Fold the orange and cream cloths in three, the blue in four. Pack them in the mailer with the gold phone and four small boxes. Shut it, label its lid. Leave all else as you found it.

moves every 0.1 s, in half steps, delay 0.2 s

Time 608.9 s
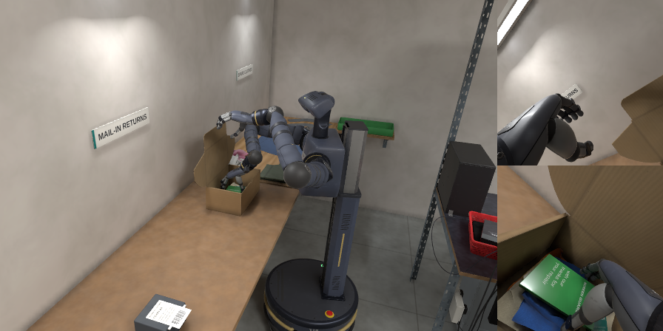C524 R487722660499600500403499523096t515491624i521602625m504602626r487603622l472604603e511659733 L481624609440579513577561483050t515486625i521421626m504420625r488420622l473418609e547634526

hold
hold
R500486500
R500470500
R500464500
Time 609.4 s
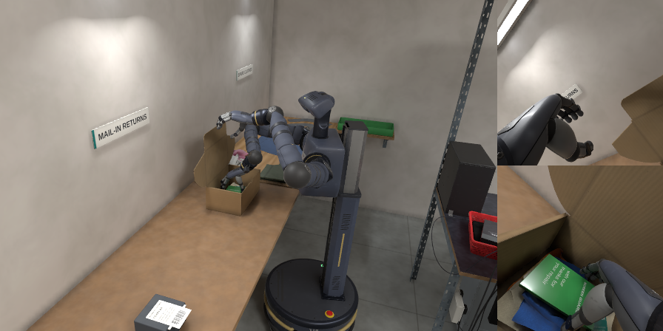C524 R487722660499600500403499523096t515491624i521602625m504602626r488603622l472599605e511658733 L481624609440579513577561483050t515486625i521421626m504420625r488420622l473418609e547634526

R500462502500498500500
R502448504500496500500e508466512
R504434506500492500500e512456516
R506426506500490500500e514458518
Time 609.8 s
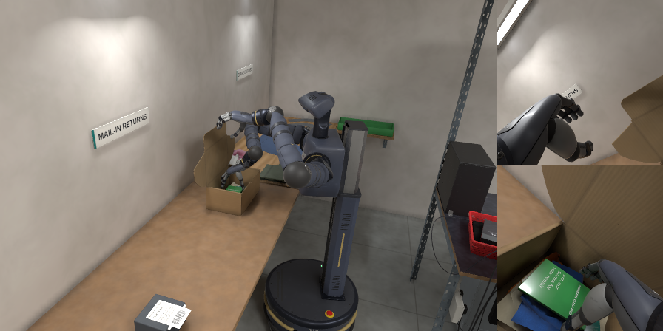C524 R487715660499600500403499523096t515491624i521602625m504602626r488603622l472599605e511655734 L481624609440579513577561483050t515486625i521421626m504420625r488420622l473418609e547634526

R508428508500490500500e516462522
R524440516500482504500
R544454521500474508500
R555460525500470510500
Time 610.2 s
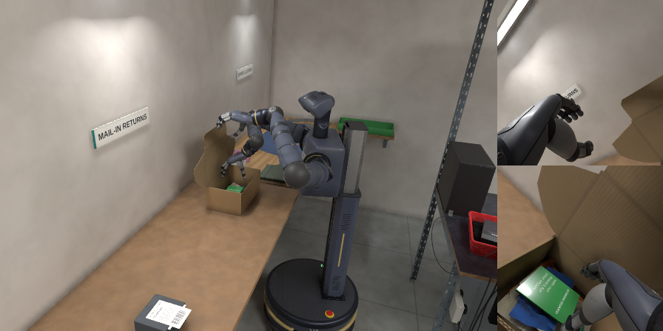C524 R488700661498600500401498517096t515491624i521602625m504602626r488603622l472599605e514646738 L481624609440579513577561483050t515486625i521421626m504420625r488420622l473418609e547634526

R553462525500472508500
R532476515500482504500
hold
hold
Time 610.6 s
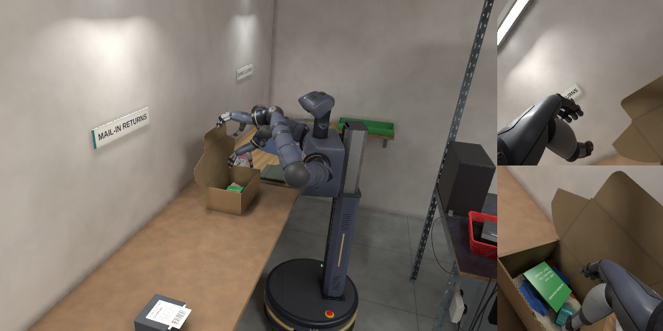C524 R499690667491600499401491495096t515491624i521602625m504602626r488603622l472599605e522642750 L482624609440579513577561483050t515486625i521421626m504420625r488420622l473418609e547634526

hold
hold
hold
R502496500 L500496500
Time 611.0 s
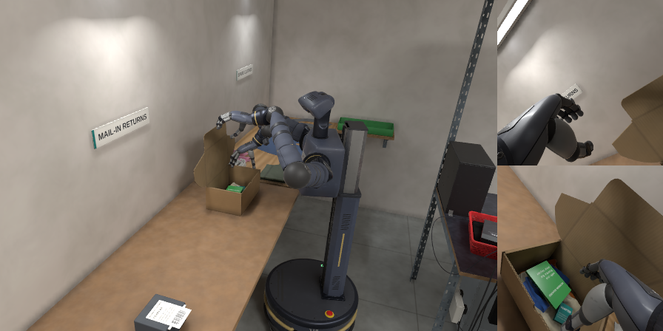C524 R499690667492600499401491493096t515491624i521602625m504602626r488603622l472599605e522642750 L481624609440579513577561483050t515486625i521421626m504420625r488420622l473418609e547634526

R500484500e500478498 L500484500e500484500
R500466500e500460498 L500466500e500464500
R500452500e500452498 L502452500e500452500
R502448502e500450498 L502446500e500452502
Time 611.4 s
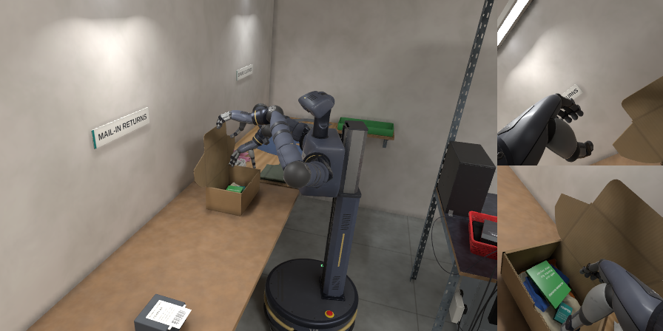C524 R499688667492600499401492493096t515491624i521602625m504602626r488603622l472599605e522640750 L481622609440579513577561483050t515486625i521421626m504420625r488420622l473418609e547633526

R500444500e502450500 L500444500e498450502
R500450500e500452498 L500452500e500454502
R500462500e498458498 L500460500e502458500
R500476500e498466498 L500474500e502466498
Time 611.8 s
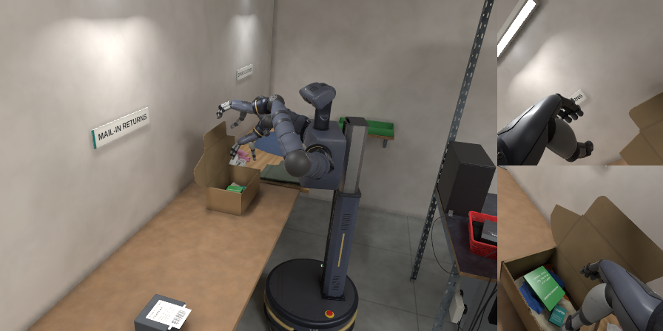C524 R499677667491600499401491494096t515491624i521602625m504602626r488603622l472599605e522629750 L481611609440579513577561483050t515486625i521421626m504420625r488420622l473418609e546622527

R500490500e498484498
hold
hold
hold
